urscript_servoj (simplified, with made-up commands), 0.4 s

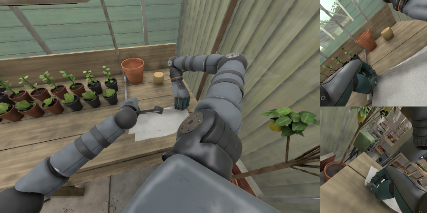R joints 35 96 -56 84 121 -111 -150, 184 -448 26, -13 11 -98, -73 66 17, 0, tips 16 45 122, 21 58 125, 4 57 124, -12 54 122, -28 56 109. L joints 75 -16 -90 88 31 -69 66, 356 -275 42, 15 -15 -98, -69 69 -21, 0, tips 17 -46 121, 21 -59 125, 4 -57 123, -12 -55 122, -28 -57 109. Torso joints 689. Camera 94 -70 466, 33 -55 -77, -85 -52 0
right: servoj([0.6194, 1.6804, -0.9819, 1.4685, 2.1036, -1.9395, -2.6099])
right: rq_move(255)
right: set_thumb([0.016, 0.045, 0.122])
right: set_index([0.021, 0.058, 0.125])
right: set_middle([0.004, 0.057, 0.124])
right: set_ring([-0.012, 0.054, 0.122])
right: set_little([-0.028, 0.056, 0.109])
left: servoj([1.3003, -0.2769, -1.5780, 1.5439, 0.5390, -1.2123, 1.1572])
left: rq_move(255)
left: set_thumb([0.017, -0.046, 0.121])
left: set_index([0.021, -0.059, 0.125])
left: set_middle([0.004, -0.057, 0.123])
left: set_ring([-0.012, -0.055, 0.122])
left: set_little([-0.028, -0.057, 0.109])
set_torso([0.689])

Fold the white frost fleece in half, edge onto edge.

right: set_thumb([0.017, 0.057, 0.117])
right: set_index([0.020, 0.047, 0.121])
right: set_middle([0.004, 0.055, 0.123])
left: servoj([1.2728, -0.2874, -1.5997, 1.4925, 0.5050, -1.1549, 1.1515])
left: set_thumb([0.017, -0.054, 0.117])
left: set_index([0.021, -0.051, 0.122])
left: set_middle([0.004, -0.056, 0.123])
